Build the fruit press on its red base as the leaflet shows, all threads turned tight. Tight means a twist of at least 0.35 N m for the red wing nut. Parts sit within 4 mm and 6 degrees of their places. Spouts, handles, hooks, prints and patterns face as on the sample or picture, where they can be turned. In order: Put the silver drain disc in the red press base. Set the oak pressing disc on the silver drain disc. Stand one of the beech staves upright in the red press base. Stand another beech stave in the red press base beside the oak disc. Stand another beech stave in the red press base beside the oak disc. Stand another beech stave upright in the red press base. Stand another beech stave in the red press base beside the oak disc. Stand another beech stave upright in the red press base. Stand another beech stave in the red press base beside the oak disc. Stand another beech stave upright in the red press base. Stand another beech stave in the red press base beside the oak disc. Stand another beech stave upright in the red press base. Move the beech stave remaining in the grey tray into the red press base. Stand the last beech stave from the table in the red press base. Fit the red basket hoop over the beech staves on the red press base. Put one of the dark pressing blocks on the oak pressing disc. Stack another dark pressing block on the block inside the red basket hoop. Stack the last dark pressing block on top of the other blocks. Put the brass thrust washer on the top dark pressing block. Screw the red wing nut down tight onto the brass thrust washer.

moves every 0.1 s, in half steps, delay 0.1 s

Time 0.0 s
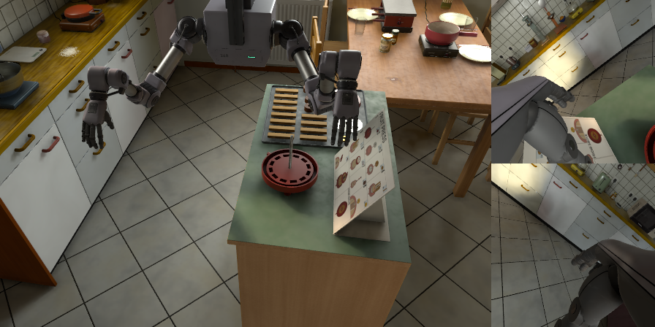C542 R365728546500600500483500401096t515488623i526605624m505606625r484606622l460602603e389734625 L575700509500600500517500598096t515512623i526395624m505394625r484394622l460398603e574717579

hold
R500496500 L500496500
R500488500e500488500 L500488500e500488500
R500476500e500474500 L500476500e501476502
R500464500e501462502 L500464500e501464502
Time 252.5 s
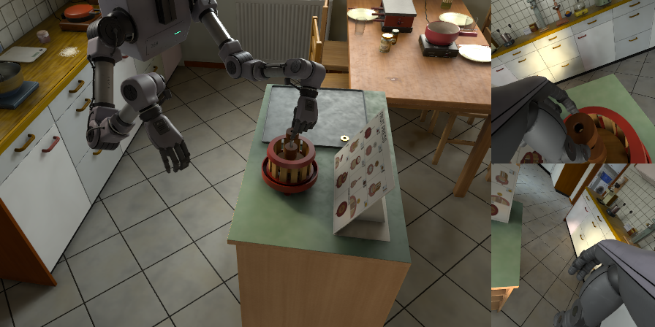C542 R449689467500600500569500428060t515509625i524584626m505584625r486584621l464584610e382699509 L543723537475597501501499600028t515485624i523430626m505455562r488457556l472460551e494690606

hold
L500502500
hold
hold
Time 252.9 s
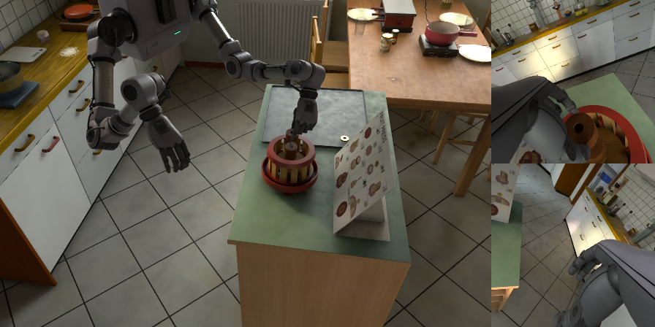C542 R449689467500600500569500428060t515509625i524584626m505584625r486584621l464584610e382699509 L543724537475597501501499600028t515485624i523430626m505455562r488457556l472460551e494690607

L500520500
L500538500
L499546502
L500542500
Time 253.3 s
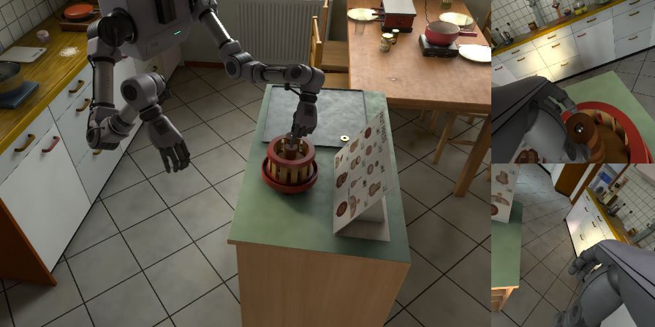C542 R449689467500600500569500428060t515509625i524584626m505584625r486584621l464584610e382699509 L543729537474597501501499600028t515485624i523430626m505455562r488457556l472460551e494691607

L500530500
L500518500
hold
L500502500
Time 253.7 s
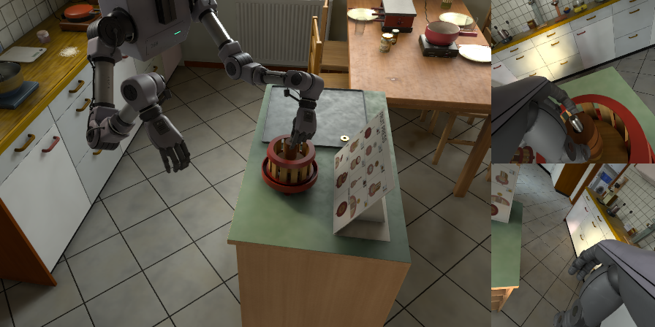C542 R449689467500600500569500428060t515509625i524584626m505584625r486584621l464584610e382699509 L543735537474597501501499600028t515485624i523430626m505455562r488457556l472460551e494692608

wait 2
Lt502486498i499512497
Lt501494501i500501501m500501502
Lt501509502i502483503m500501505r500501503l500501501
Lt500522500i503473501m500501508r500503506l500502504
Lt500525498i503471498m500499507r500502506l501503506
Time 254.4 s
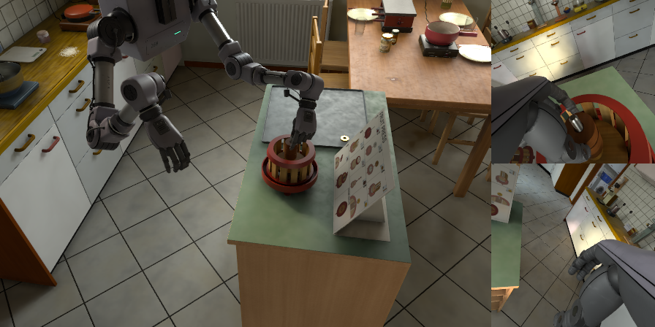C542 R449689467500600500569500428060t515509625i524584626m505584625r486584621l464584610e382699509 L543735537475597501501499600030t516486625i523426627m505456564r488457556l472460551e494692608

Lt499519497i502481496m500500506r500501506l500502507
Lm500501505r500500505
Lm500501503
hold
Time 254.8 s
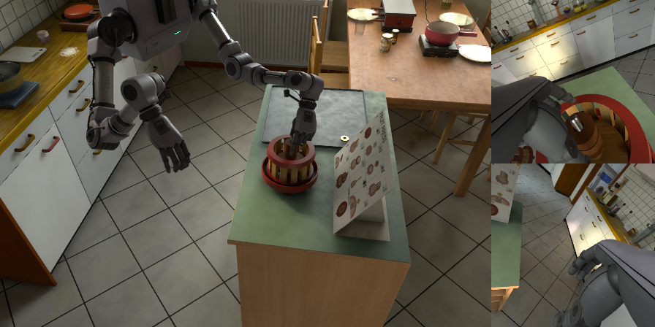C542 R449689467500600500569500428060t515509625i524584626m505584625r486584621l464584610e382699509 L543735537475597501501499600069t515511623i526398625m505456573r489460564l473463559e493692608

L500488500t500497501i500503500
L500468500t500493501i499506500
L502450504500496500500t500490501i499509500
L505438512501490498500t500489500i499507499
